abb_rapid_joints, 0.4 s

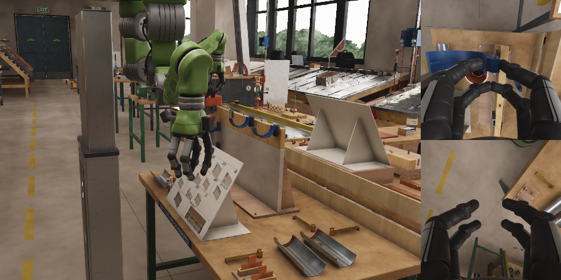R joints 97 -23 87 50 119 150 -14, 28 -592 359, 0 0 -100, 82 57 0, 33, tips 18 -24 146, 18 25 147, -18 24 147, -18 -24 146. L joints 23 2 85 29 111 146 -85, 506 426 436, 0 18 -98, 100 2 0, 20, tips 18 17 145, 18 -19 146, -18 -4 141, -18 5 141. Torso joints 834. Base. Camera -283 -1463 647, 37 90 -22, 93 -38 2
T_ROB_R: MoveAbsJ [97.5,-22.9,86.6,49.9,118.5,149.6,-13.9], vmax, fine, tool0;
T_ROB_R: g_MoveTo 33.1;
T_ROB_R: Set_thumb [18.1,-24.4,146.3];
T_ROB_R: Set_index [18.4,24.7,146.8];
T_ROB_R: Set_middle [-18.4,24.1,146.6];
T_ROB_R: Set_ring [-18.4,-24.4,146.5];
T_ROB_L: MoveAbsJ [23.4,2.5,84.5,29.3,110.9,146.4,-85.1], vmax, fine, tool0;
T_ROB_L: g_MoveTo 19.9;
T_ROB_L: Set_thumb [18.2,16.8,145.4];
T_ROB_L: Set_index [18.4,-19.0,146.3];
T_ROB_L: Set_middle [-18.4,-3.9,140.9];
T_ROB_L: Set_ring [-18.4,5.2,140.8];
Set_torso [833.6];
Set_base [0.0,0.0,0.0];

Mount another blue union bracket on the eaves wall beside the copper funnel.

T_ROB_R: MoveAbsJ [97.5,-22.9,86.5,49.8,118.6,149.6,-13.9], vmax, fine, tool0;
T_ROB_R: g_MoveTo 33.0;
T_ROB_R: Set_thumb [18.1,-24.5,145.9];
T_ROB_R: Set_index [18.4,25.3,146.9];
T_ROB_R: Set_middle [-18.4,24.4,146.7];
T_ROB_R: Set_ring [-18.4,-23.8,146.4];
T_ROB_L: MoveAbsJ [23.3,2.4,81.9,31.1,112.4,144.5,-83.6], vmax, fine, tool0;
T_ROB_L: g_MoveTo 5.1;
T_ROB_L: Set_thumb [18.2,-19.3,123.3];
T_ROB_L: Set_index [18.4,33.9,105.3];
T_ROB_L: Set_middle [-18.4,32.0,112.5];
T_ROB_L: Set_ring [-18.4,-31.5,112.1];
